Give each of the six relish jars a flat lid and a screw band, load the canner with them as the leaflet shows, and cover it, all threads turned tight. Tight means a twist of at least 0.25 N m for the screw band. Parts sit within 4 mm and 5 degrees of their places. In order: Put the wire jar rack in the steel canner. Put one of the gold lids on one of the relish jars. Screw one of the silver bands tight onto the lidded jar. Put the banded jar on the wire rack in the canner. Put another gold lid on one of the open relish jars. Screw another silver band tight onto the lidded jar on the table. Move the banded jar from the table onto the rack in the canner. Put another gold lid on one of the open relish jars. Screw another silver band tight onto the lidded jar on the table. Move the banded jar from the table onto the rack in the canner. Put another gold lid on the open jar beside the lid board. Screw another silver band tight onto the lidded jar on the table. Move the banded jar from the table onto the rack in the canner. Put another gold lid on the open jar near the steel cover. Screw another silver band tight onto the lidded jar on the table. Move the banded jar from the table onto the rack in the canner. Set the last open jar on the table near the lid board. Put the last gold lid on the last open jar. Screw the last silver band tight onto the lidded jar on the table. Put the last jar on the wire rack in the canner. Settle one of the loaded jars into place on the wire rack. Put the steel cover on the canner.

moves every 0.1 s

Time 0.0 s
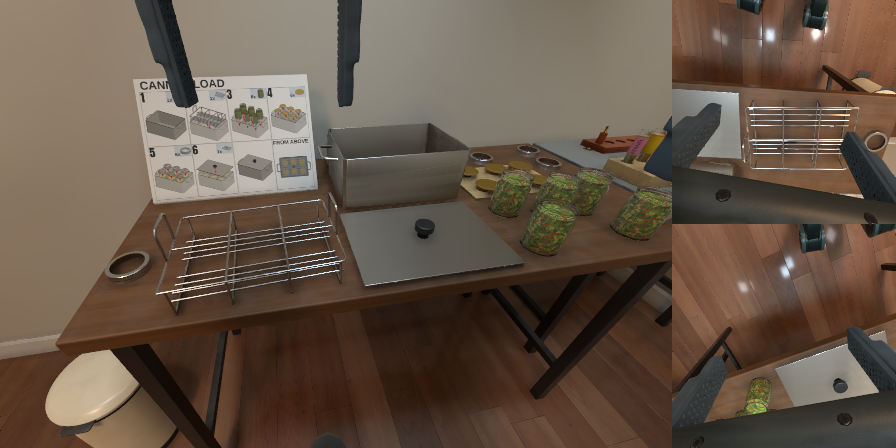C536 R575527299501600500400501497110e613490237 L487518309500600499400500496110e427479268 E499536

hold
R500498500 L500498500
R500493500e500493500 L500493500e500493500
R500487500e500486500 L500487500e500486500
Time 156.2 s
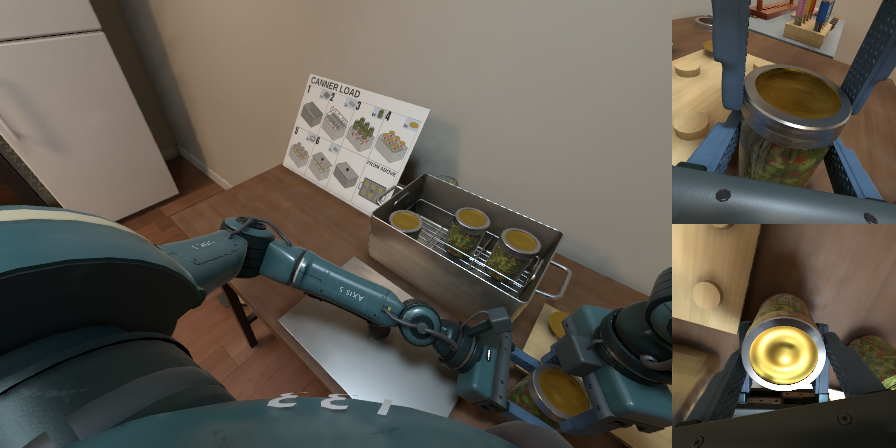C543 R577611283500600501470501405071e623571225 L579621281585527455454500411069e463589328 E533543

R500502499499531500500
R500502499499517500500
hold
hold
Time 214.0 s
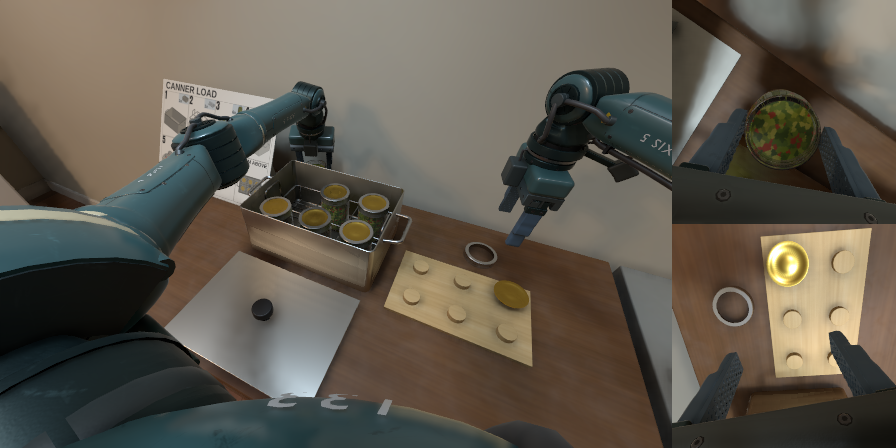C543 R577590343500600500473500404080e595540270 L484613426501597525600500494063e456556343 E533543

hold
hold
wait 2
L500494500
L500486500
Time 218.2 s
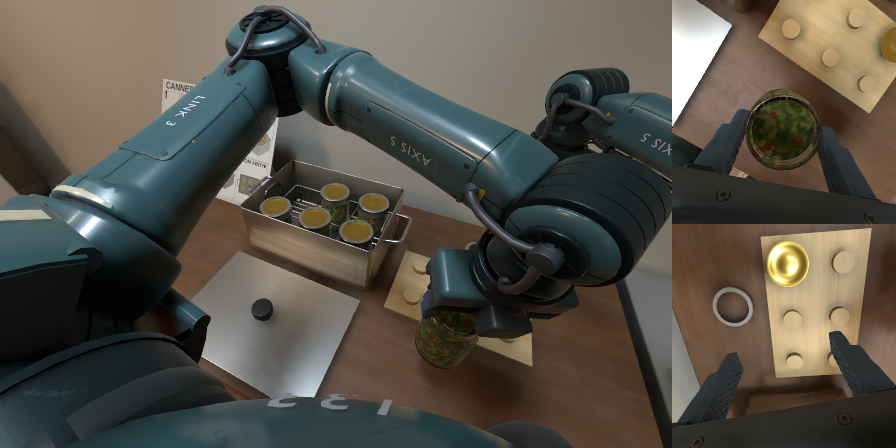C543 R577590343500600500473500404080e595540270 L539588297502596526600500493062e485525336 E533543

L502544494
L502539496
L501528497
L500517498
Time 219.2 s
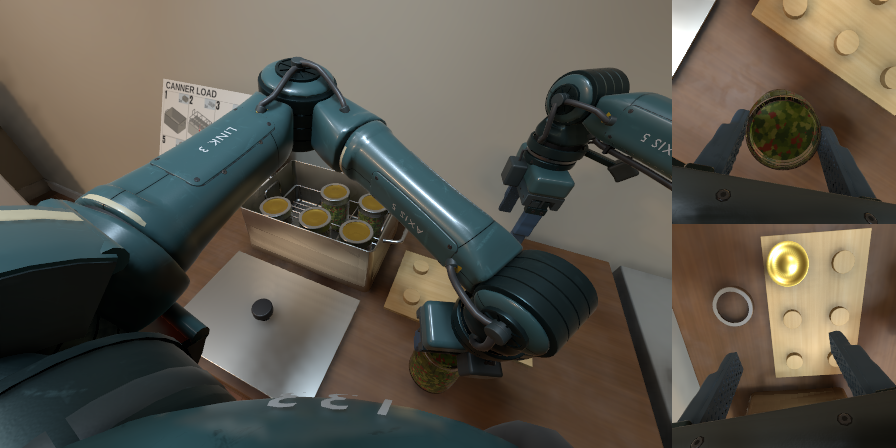C543 R577590343500600500473500404080e595540270 L539605295502597526600500493062e490536336 E533543

L500505499
L500512500
L500516500
L500515500
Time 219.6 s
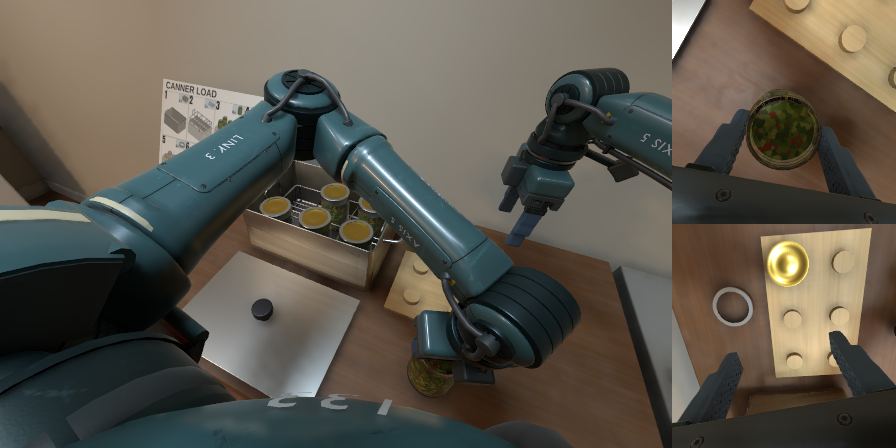C543 R577590343500600500473500404080e595540269 L539610295502597526600500493062e490539336 E533543

L500511500
L500507500
L500504499
hold
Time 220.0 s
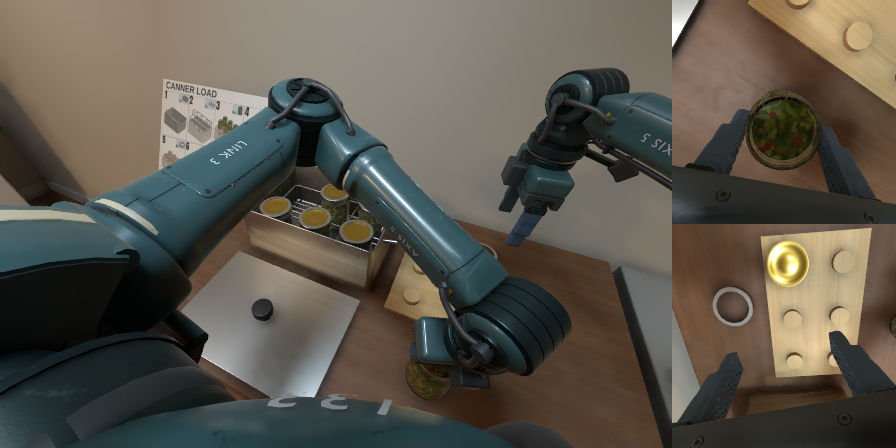C543 R577590343500600500473500404080e595540270 L539613295502596526600500493062e491541336 E533543

hold
L500502500499500499522
hold
hold
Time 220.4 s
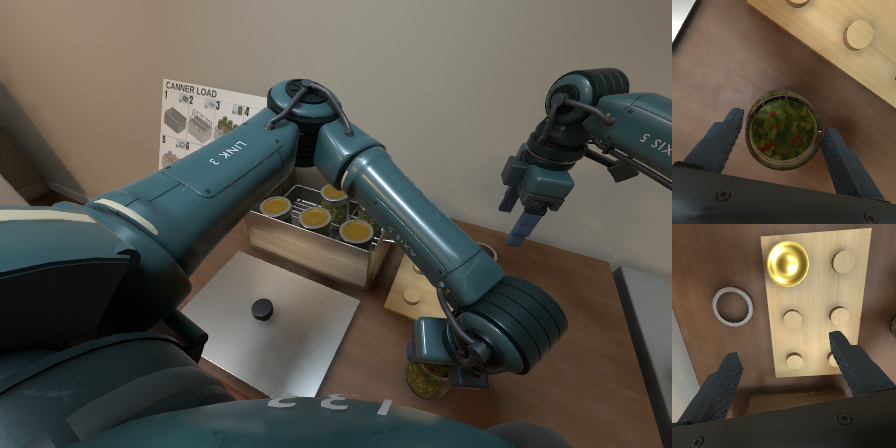C543 R577590343500600500473500404080e595540270 L539614295502597526600500492076e491541336 E533543

L500500500500500500500
hold
hold
R502501498500498500500 L500496500
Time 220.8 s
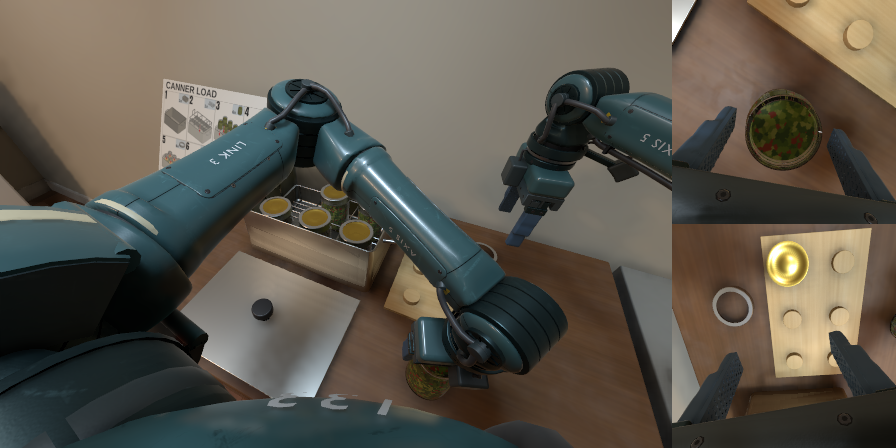C543 R577590343500600500473500404080e595540270 L539613295502597526600500492084e491541336 E533543

R506503493500494500500 L500490500
R514508485500486500500 L501485499498506499500
R523513477500477500500 L503483498493517496500
R531517469500470500500 L505486497490527493500e468495513
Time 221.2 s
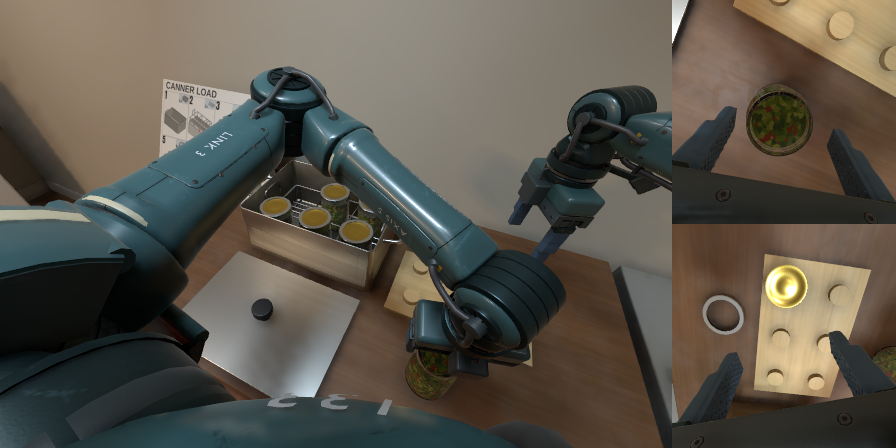C543 R585594335500600500499500400080e602542264 L540607295510598518597495476084e486539338 E533543

R536519464501465500500 L506492497489534490500e461501514
R538521461501463500500 L507496497490537486500e456507513
R539521460500462500500 L507497497492538484500e453513512
R538521460500461500500 L506498497494538481500e456516507
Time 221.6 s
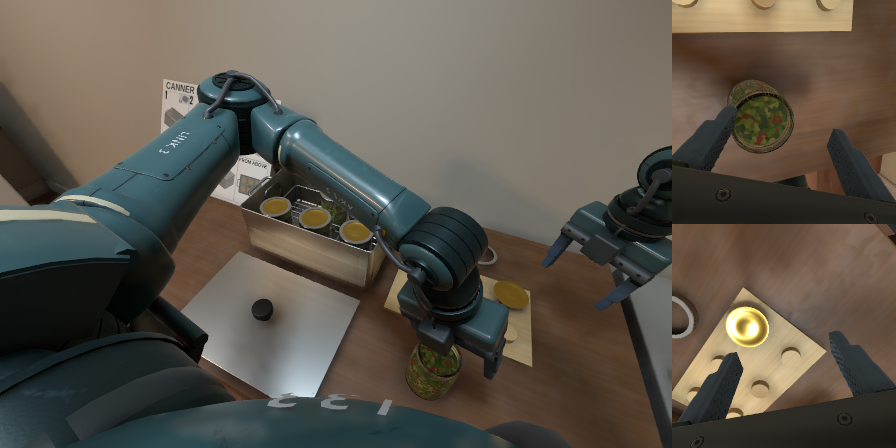C543 R601603319500600500552500414080e618547247 L543605294534594493567471432084e469541343 E533543

R538521460500461500500 L506498496496537479500
R539521461500462500500 L506498496499535476503
R539522461500462500500 L506498497501534474500
R535520464500465500500 L506499498502530473500
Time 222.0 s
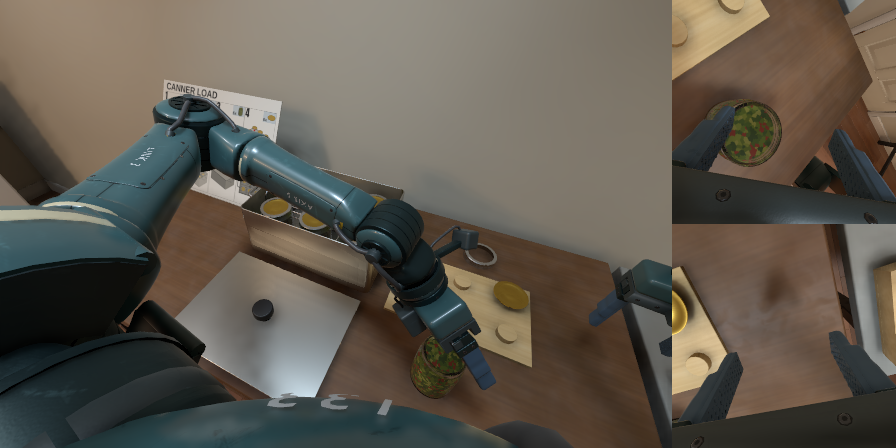C543 R618613302500600500590500456080e627551229 L546604292556577469512456411087e451548343 E533543

R529516471500471500500 L506500498503525474500
R524513476500475500500 L504500497503522475500
R517509483501482500503 L504499498504520475500
R511506489500489500500 L505498499505517475500e482529492
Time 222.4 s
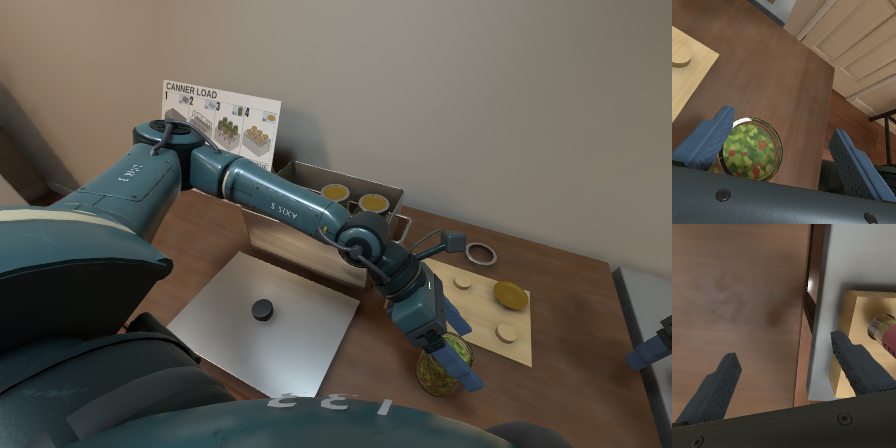C543 R627618293499600500599501486083e629552218 L548603292569556454468465412087e442555341 E533543

R507504493500493500500 L504497499506516474500e481544486
R504502496 L503497499507515472500e480556478
L503497499508513472500
L502498499506509477500
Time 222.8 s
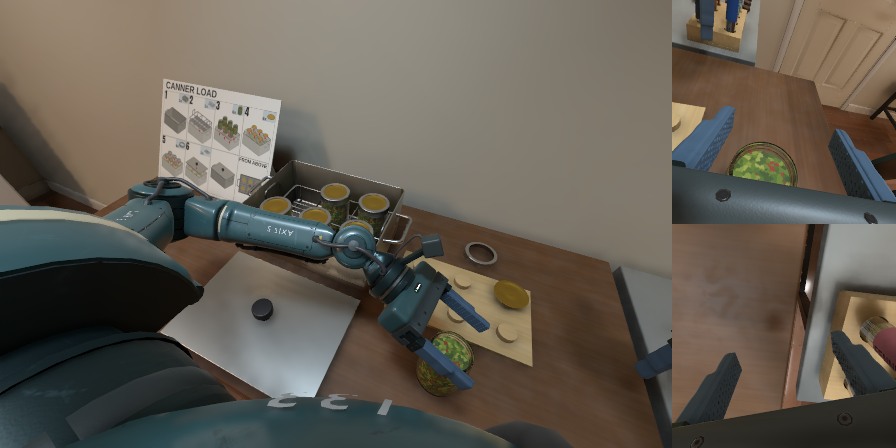C543 R629618291499600500600501491083e630552216 L549602291576533444443492418087e434575333 E533543

L501499499504505485500
L500499499502503493500
L500499500501501497500
hold
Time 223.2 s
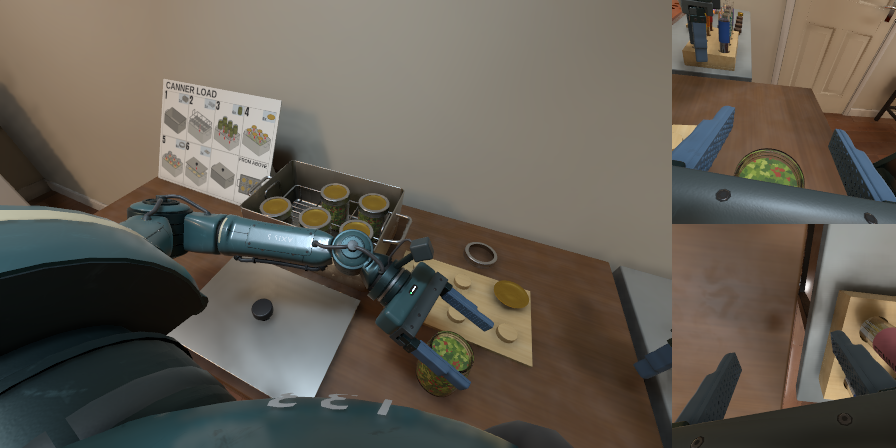C543 R629618291499600500600501491083e629552217 L549601291577527442440500420087e433581330 E533543

hold
B500500501
B499498508
B498496522
B497493537
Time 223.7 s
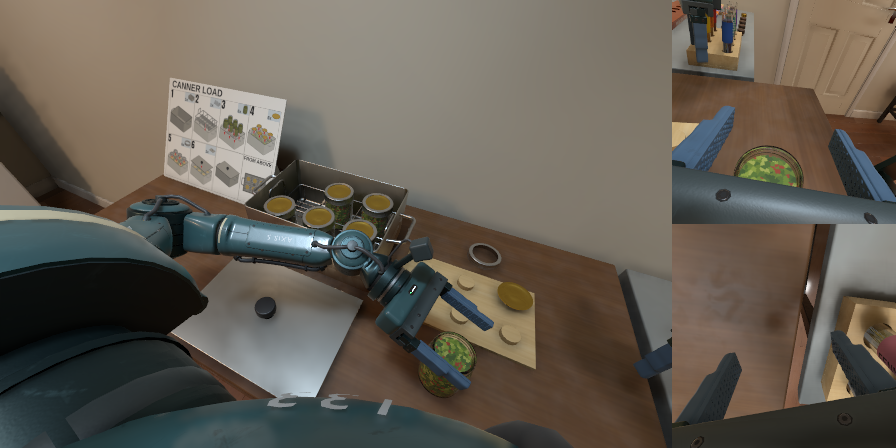C543 R629618292499600500600501491083e629552217 L549601291577527442440500420087e433581330 E533543

B496491551
B496489561
B495487568
B495486572
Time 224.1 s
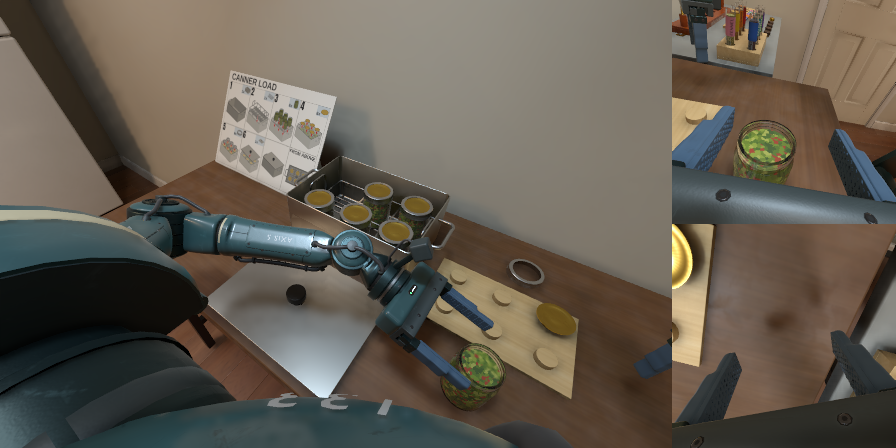C543 R629618291499600500600501491083e629552217 L549601291577527442440500420087e433581330 E533543

B495487572
B495488568
B495489561
B496490551
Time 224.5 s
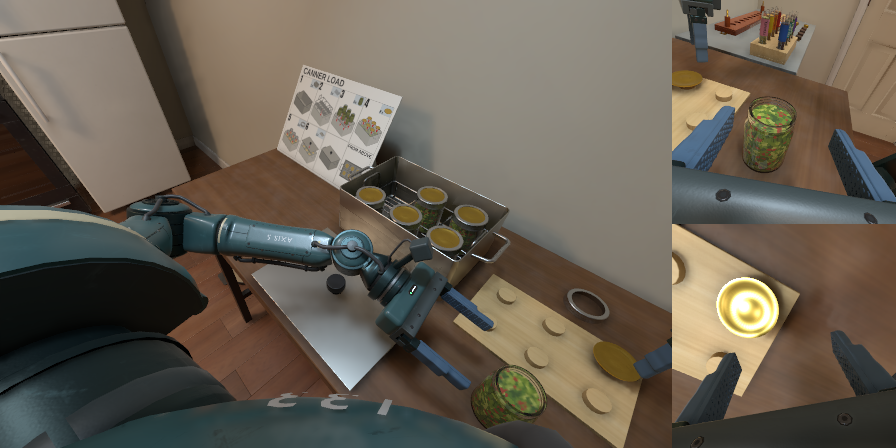C543 R629618291499600500600501491083e630552217 L549601291577526442440500420087e433581330 E533543

B498493538
B499496523
hold
hold
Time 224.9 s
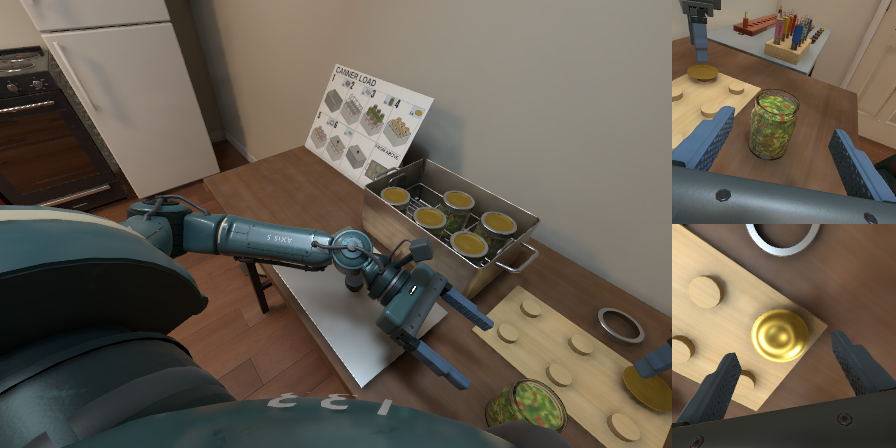C543 R629618291500600500600500491083e630552217 L549601291577526442440500420087e433581330 E533543

hold
hold
R498507499
R497516498
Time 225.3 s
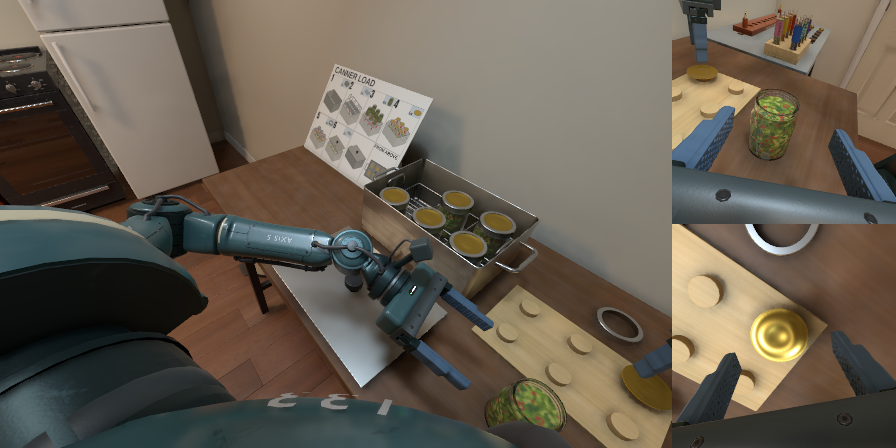C543 R628619291499600500600501491083e629553217 L549601291577527442440500420087e433581330 E533543

R497524498
R498526499
R499521500
R499513500
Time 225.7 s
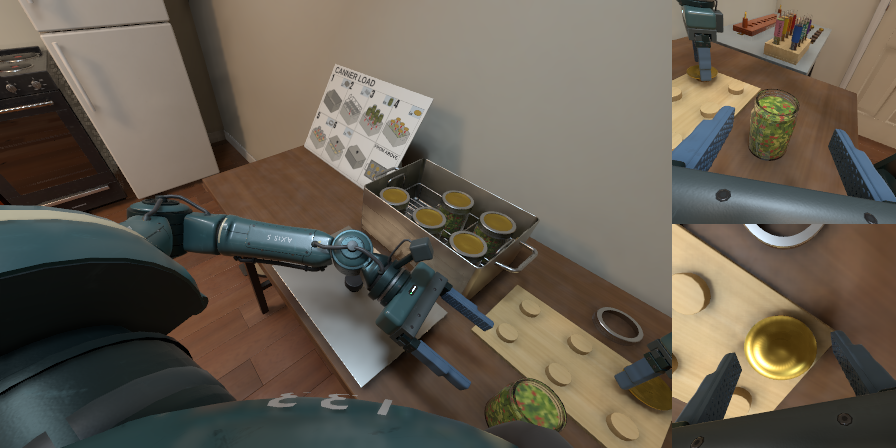C543 R627629291499600500600501491083e629557217 L549601291577527442440500420087e433581330 E533543

hold
hold
R500500500500500500467
hold
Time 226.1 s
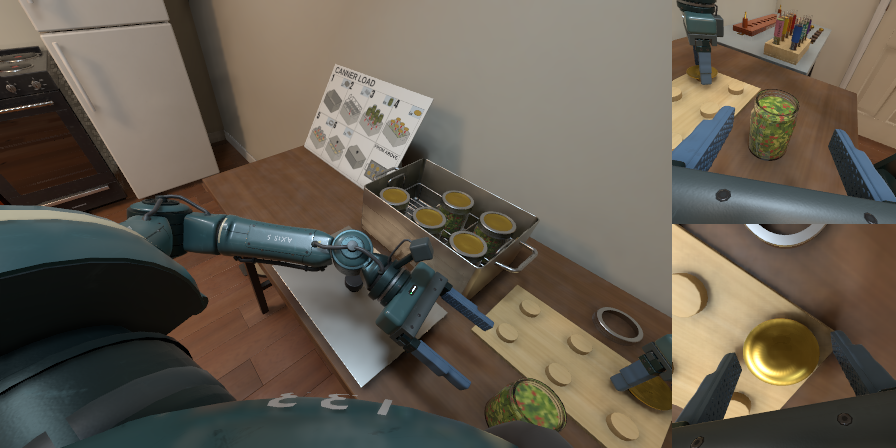C543 R627630291499600500600501491082e629557217 L549601291577527442440500420087e433581330 E533543

hold
hold
hold
hold
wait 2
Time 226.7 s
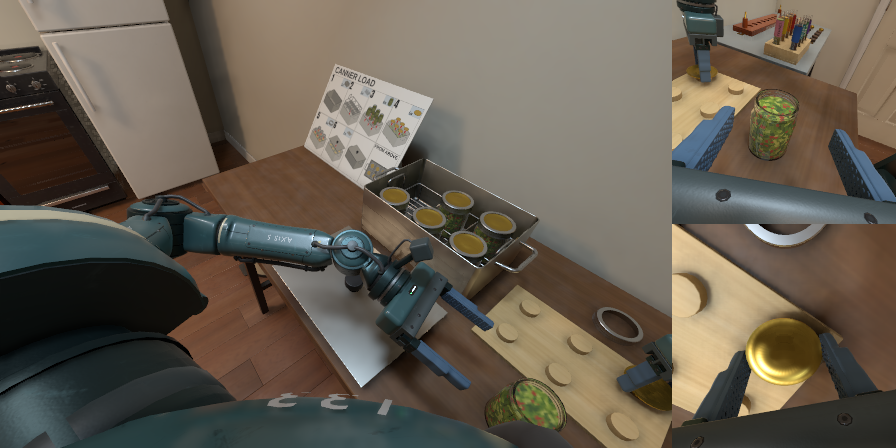C543 R627630291499600500600501491064e629557217 L549601291577527442440500420087e433581330 E533543

R499493500
R495484499500497500500
R481476497500486500500
R465472495500474500500
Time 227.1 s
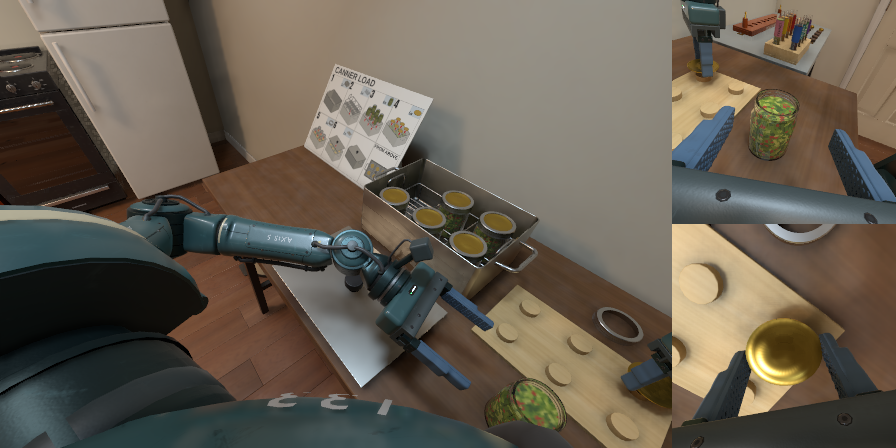C543 R624624290499600500600501499064e629555216 L549601291577527442440500420087e433581330 E533543

R452472493500465500500
R444473492500460500500
R441474491500457500500e500489508
R441475491500457500500e499487514
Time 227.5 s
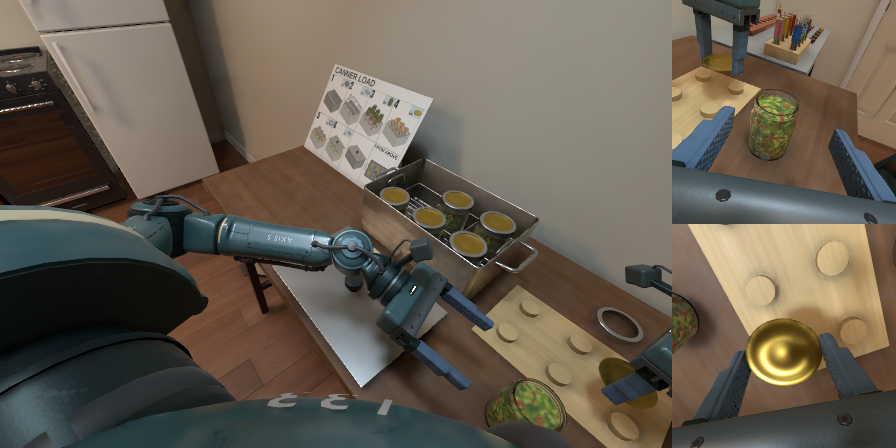C543 R601612287500600501585500553064e630551217 L549601291577527442440500420087e433581330 E533543

R441475491500457500500e497489520
R441475491499457501500
R445476492499460501500
R451479492500464500500
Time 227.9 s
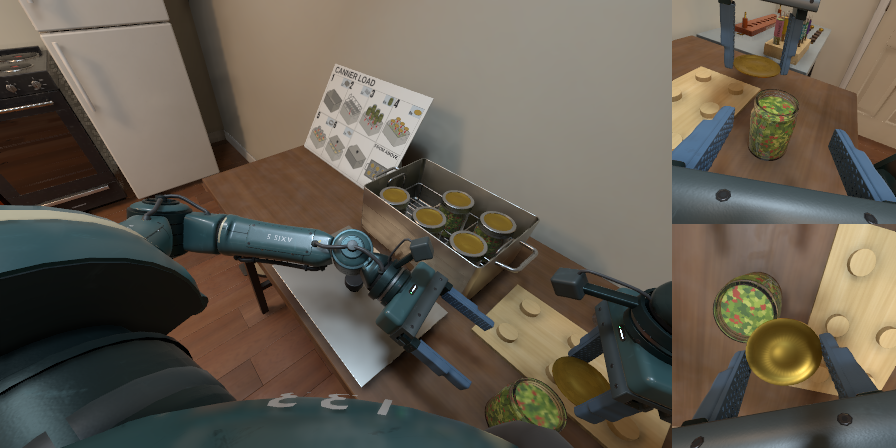C543 R577602283500600500537500593064e627546227 L549601291577527442440500420087e433581330 E533543

R464485495500474500500
R477491497500484501500
R490496499500492501500
R497498499
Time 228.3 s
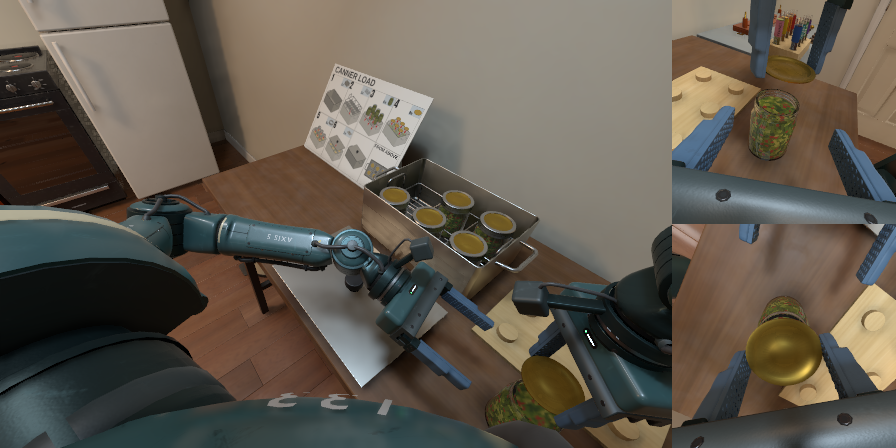C543 R566597281500600500510500599064e625544234 L549601291577527442440500420087e433581330 E533543

hold
hold
R501500501500496500500
R502500501500490500500
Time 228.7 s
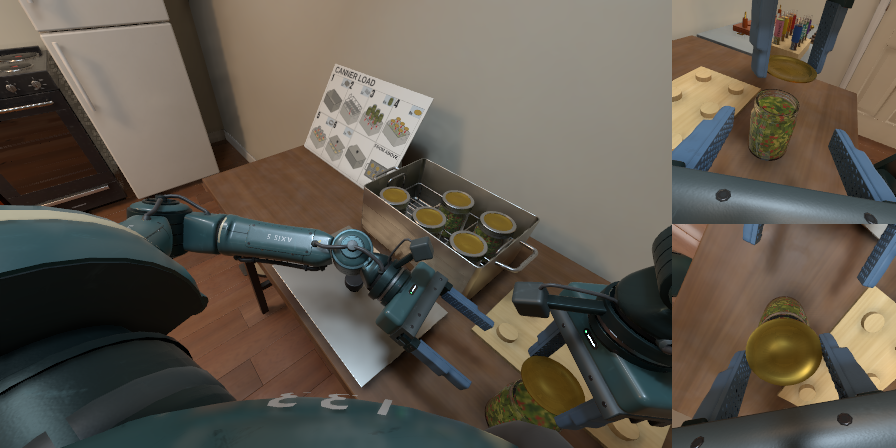C543 R566597281500600500508500600064e625544234 L549601291577527442440500420087e433581330 E533543

R504500502500481500500
R505501502500473500500
R506501503500466500500
R507500503501463500500e502497496
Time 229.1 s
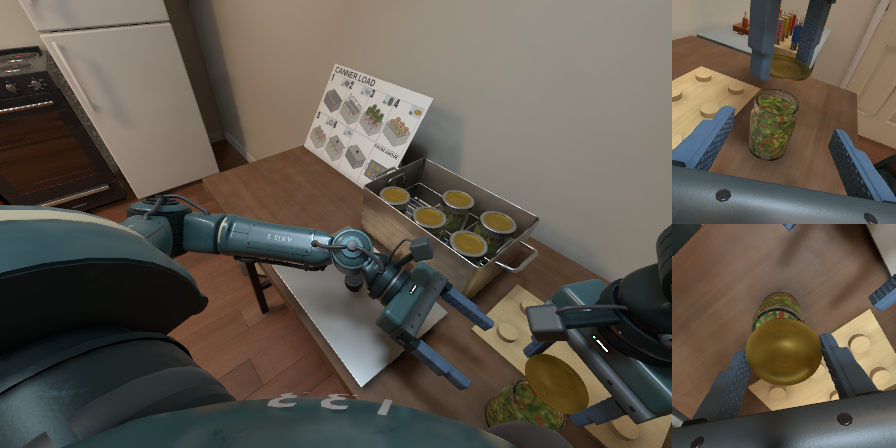C543 R568597282500600500470500595064e625545233 L549601291577527442440500420087e433581330 E533543

R507500503501464500500
R506500502500468500500
R504500501500477500500
R502500501500486500500
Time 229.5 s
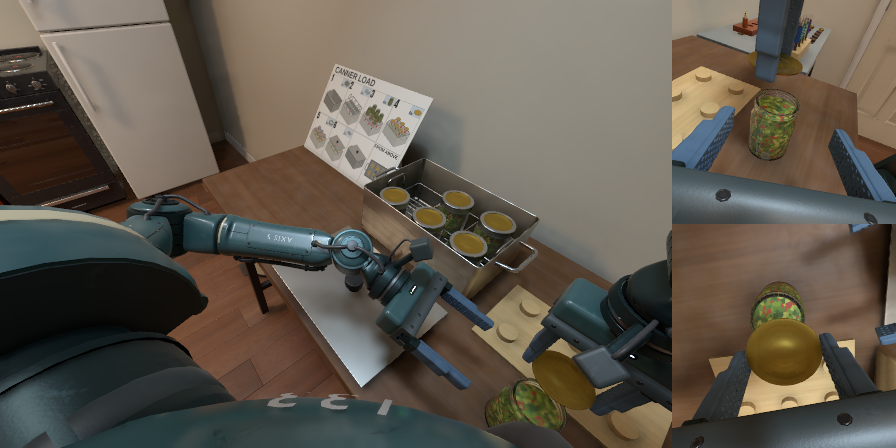C543 R570597283500600500431500572064e626544232 L549601291577527442440500420087e433581330 E533543

R501500501500494500500
R500500500500498500500
R500500500
hold
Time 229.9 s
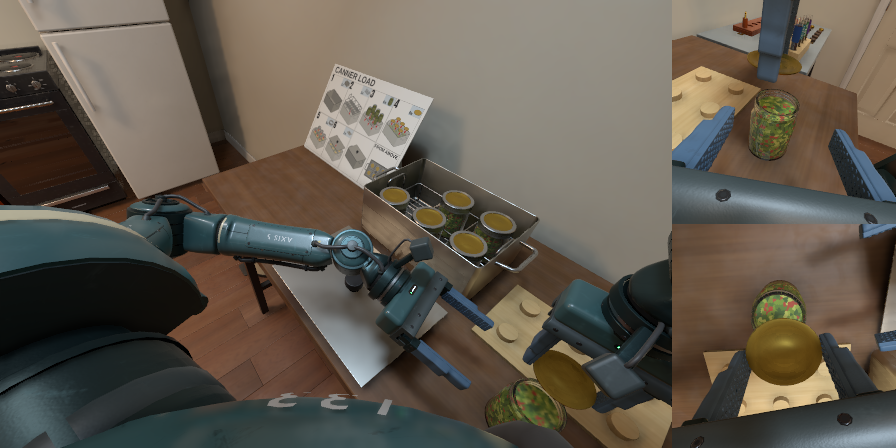C543 R570597283500600500427500568064e626544232 L549601291577527442440500420087e433581330 E533543

hold
R499504498
R498510496
R496517493
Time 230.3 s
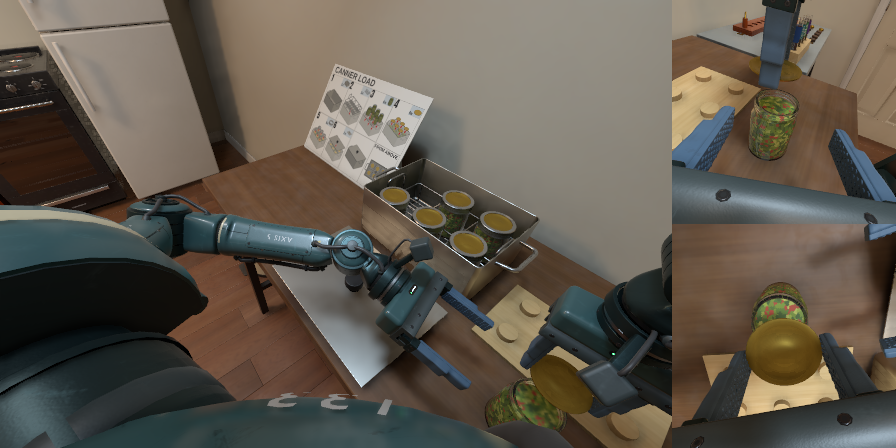C543 R570600282500600500427500568064e626545232 L549601291577527442440500420087e433581330 E533543

R495523492
R497522494
R499517497
R500511499
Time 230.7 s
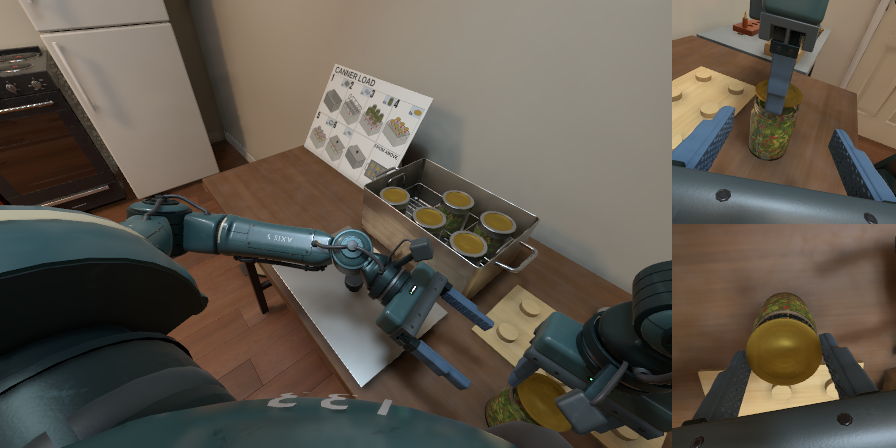C543 R569608280500600500427500568064e626550231 L549601291577527442440500420087e433581330 E533543

R500506500
hold
R500500500500500500516
R500500500
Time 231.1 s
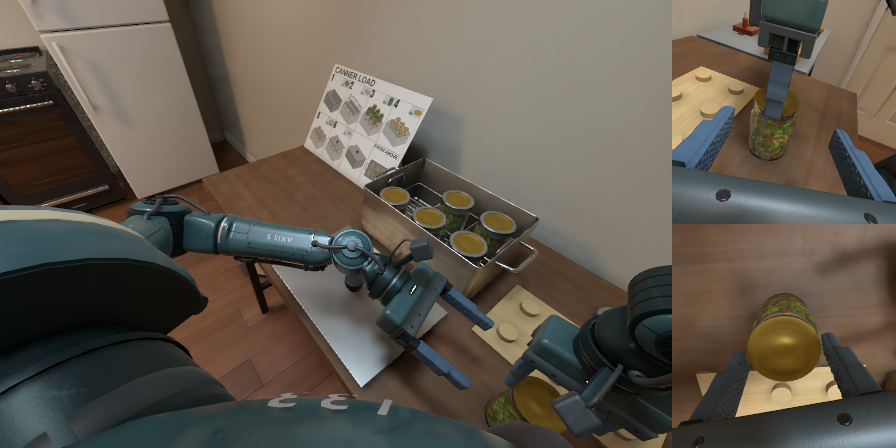C543 R569609280500600500427500568071e626551231 L549601291577527442440500420087e433581330 E533543

hold
hold
hold
hold
R500493500 L511500498
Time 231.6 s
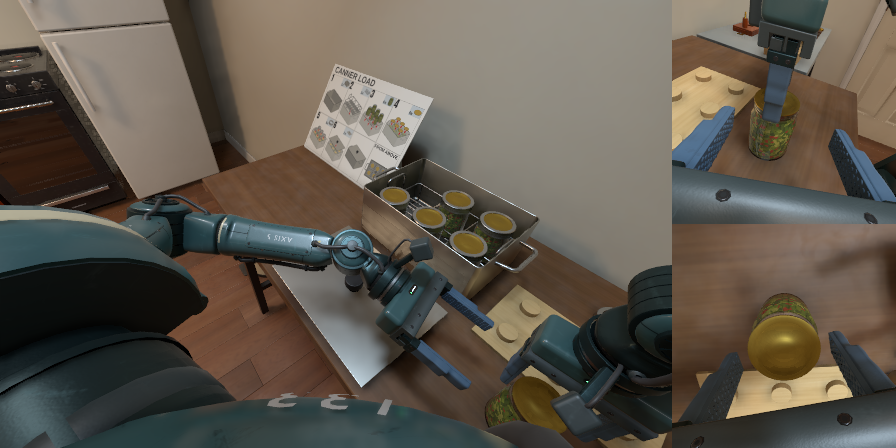C543 R569609280500600500427500568080e626551231 L549601291577527442440500420087e433581330 E533543

R504486502 L520501496
R518487510500501500500 L516501497
R533493518500503500503 L505501499
R545502524500504500500e504497488
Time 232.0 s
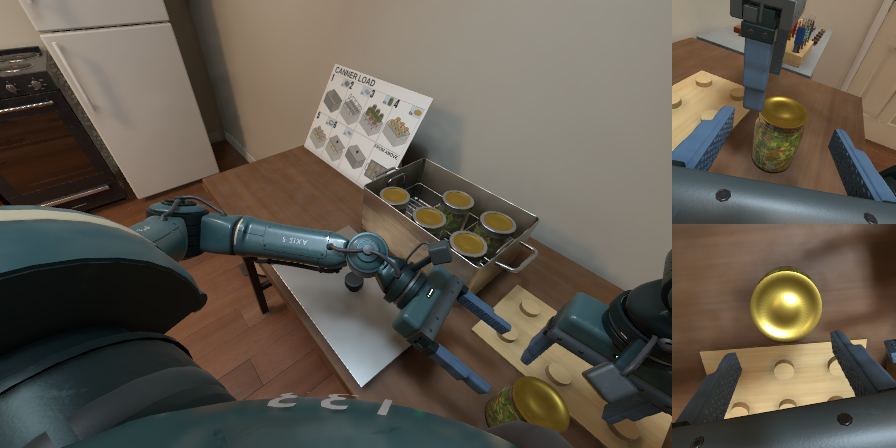C543 R578605285500600500429500570083e627548228 L555602290577526442440500420087e439582331 E533543

R551509527500504500500e503498491
R554514529501504500500
R555515529501504500503
R555514529501504500500
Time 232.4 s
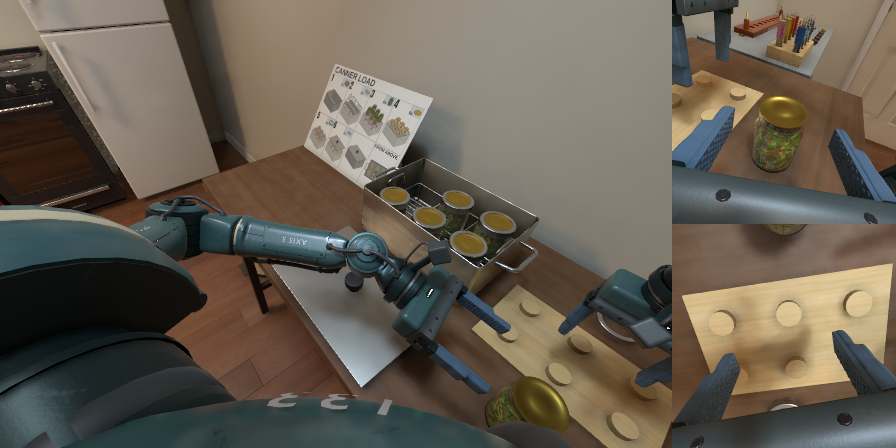C543 R601610297500600500433500574086e627549226 L555602290577527442440500420087e438582331 E533543

R554514529500504500500
R554515529500505499500
R554515529501505499503
R551514527501504499500
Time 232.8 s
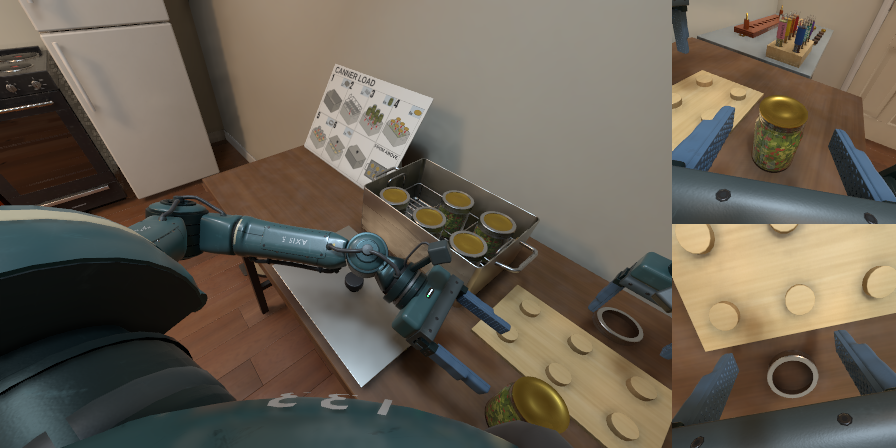C543 R625616310499600499438500579089e625552233 L555602290577527442440500420087e438582331 E533543

R544512524501503499500
R532509519501502499500
R520505512
R509503506
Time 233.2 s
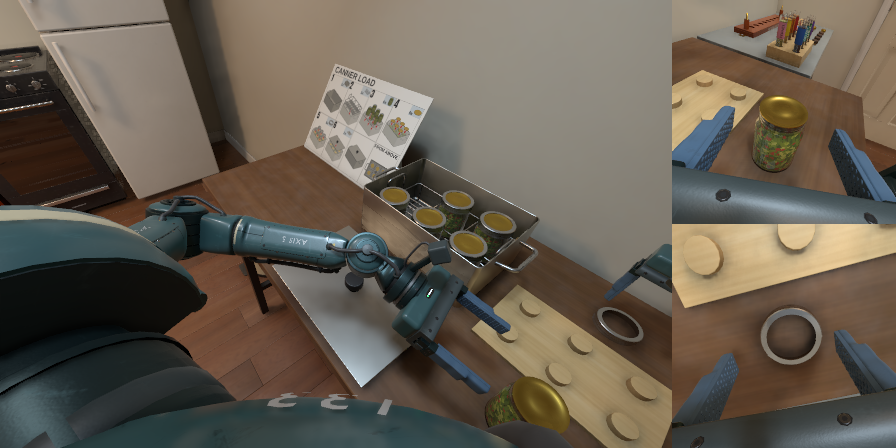C543 R637619316499600500440500580089e620554243 L555602290577527442440500420087e438582331 E533543

hold
R500501500500501499500
R500500500
hold
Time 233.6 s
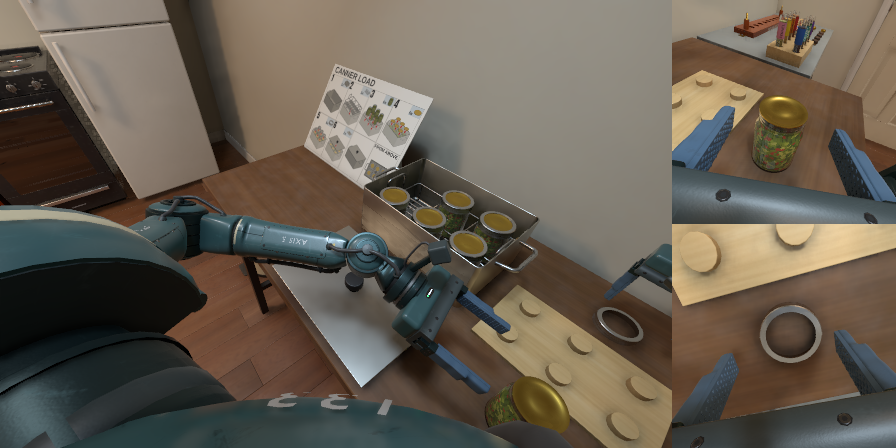C543 R637620316500600500441500581089e619554244 L555602290577527442440500420087e438582331 E533543

L501501499
R500504501 L503504497
R500510503 L507510494
R501519504 L513520489
